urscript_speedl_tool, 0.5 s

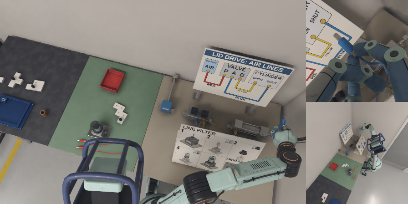R 592 1048 310, 36 57 74, -1 79 -61, 16, tips 0 29 103, 9 -2 142, -10 0 143. Base. Camera 1408, 0 92 38, 100 0 0

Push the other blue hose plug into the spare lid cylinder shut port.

speedl(in_tool([0.040, 0.213, 0.069, -0.30, -0.18, -0.26]), a=5)
rq_move(232)
set_thumb([0.000, 0.000, 0.000])
set_index([0.000, 0.000, 0.000])
set_middle([0.000, 0.000, 0.000])
set_base([0.000, 0.000, 0.000])
